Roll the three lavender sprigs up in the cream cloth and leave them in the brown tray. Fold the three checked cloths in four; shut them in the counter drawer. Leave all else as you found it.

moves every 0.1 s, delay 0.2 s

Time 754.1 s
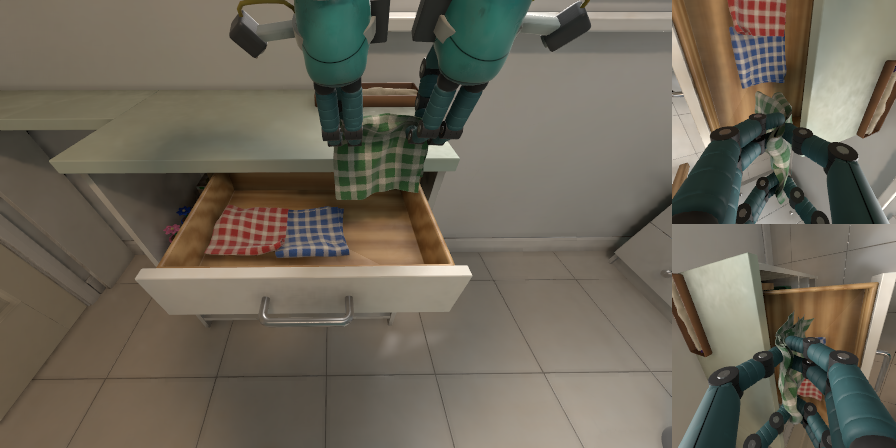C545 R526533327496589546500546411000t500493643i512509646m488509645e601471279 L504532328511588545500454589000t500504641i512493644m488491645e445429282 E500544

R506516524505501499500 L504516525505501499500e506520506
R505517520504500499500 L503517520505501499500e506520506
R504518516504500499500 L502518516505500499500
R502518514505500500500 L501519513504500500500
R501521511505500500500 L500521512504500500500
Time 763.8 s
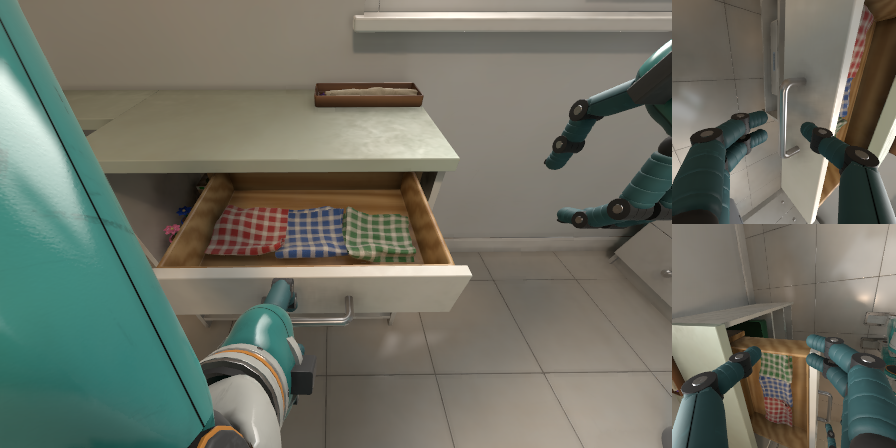C545 R561539304500594534500534406049t500466646i512533647m488533646e628464255 L487574283500579561500439579036t500527646i512474647m488474647e449478287 E500544

L501517512e502507498
L501518513i500501500e501509498
L501515511e500508498
L501511507
R501499500 L500505504
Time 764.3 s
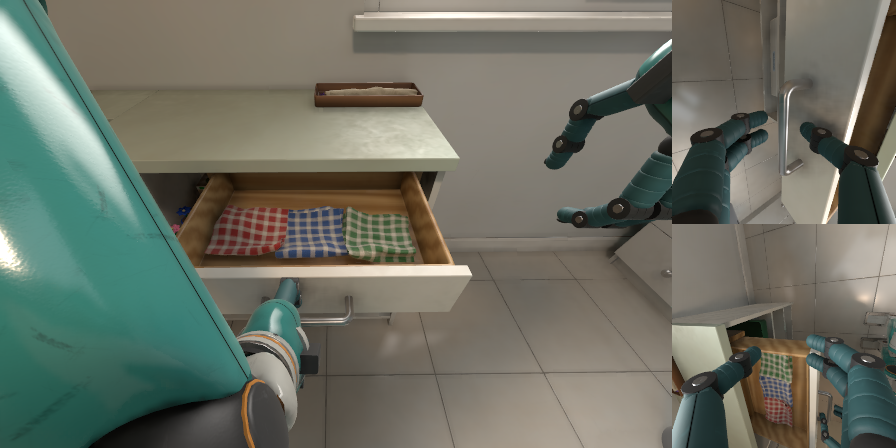C545 R561539304500594534500534406049t500466646i512533647m488533646e628464255 L488582288500579561500439579035t500526646i512474647m488475647e449481287 E500544

hold
R500500500
L500500500t500496500i500504500m500504500
Lt500495499i500504499m500504499
Lt500487496i500510497m500510497
Lt500480492i500515495m500515495
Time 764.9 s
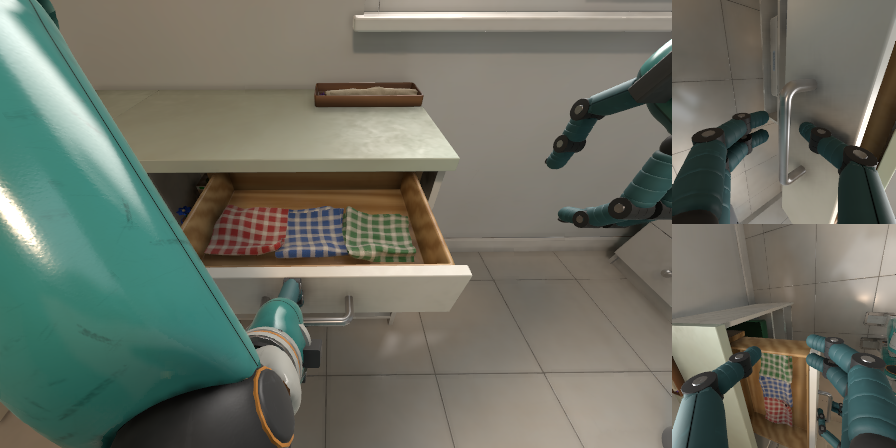C545 R561539304500594534500534406049t500466646i512533647m488533646e628464255 L488583289500579561500439579031t500525646i512476647m488476647e449483286 E500544

Lt500499500i500500501m500500501
Lt500498500i500502500m500502500
Lt500494498i500504499m500504499
Lt500486494i500512496m500512496
Lt500488495
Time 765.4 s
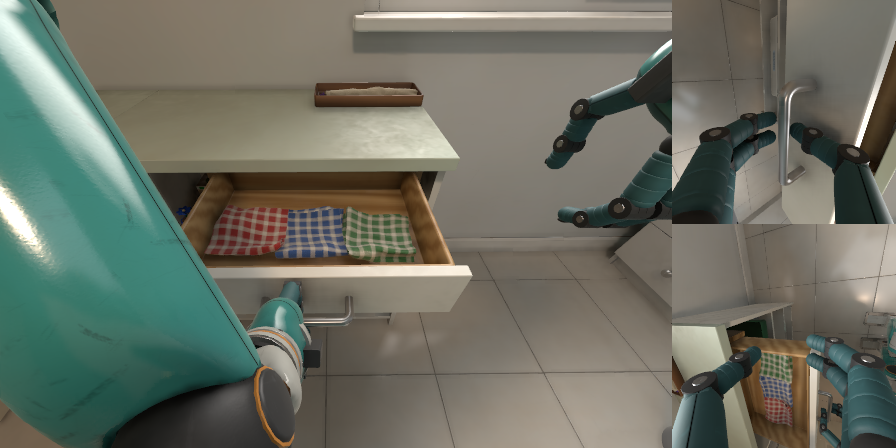C545 R561539304500594534500534406049t500466646i512533647m488533646e628464255 L488584289500579561500439579013t500514643i512484645m488484645e449483286 E500544

L500500499500500500500t500492497i500506499m500506499
Lt500512505i500491504m500491504
Lt500516507i500488505m500488505
Lt500509505i500494503m500494503
Lt500493498i500506498m500506498
